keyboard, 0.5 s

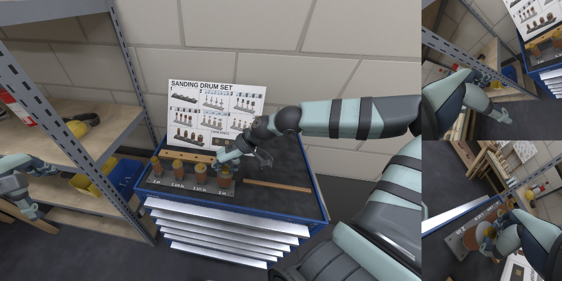R 49 447 326, 0 100 -1, -100 0 1, 10, tips 15 23 90, 14 55 92, 5 36 54, -8 35 48. L -318 276 156, 0 100 1, 39 1 -92, 81, tips 13 10 103, 18 -89 104, 3 -89 105, -11 -90 102. Base. Camera 548, 0 68 73, 100 0 0

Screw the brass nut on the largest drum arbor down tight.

R> e54 x10 middle 0 1 -1
